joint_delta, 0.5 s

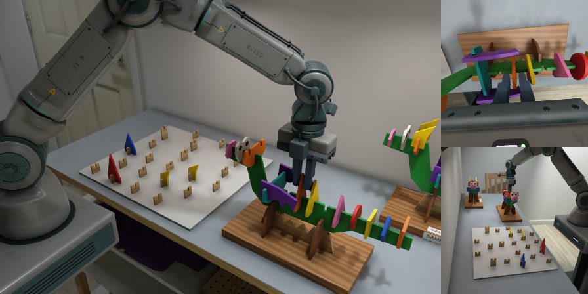R joints 39 40 -20 84 16 59 -60, 414 -458 185, 0 1 -100, -6 -100 -1, 15. Torso joints 519. Base. Camera -261 -702 653, 73 49 -48, 55 -83 -2

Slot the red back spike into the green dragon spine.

R491453491477480565515509 B500500500
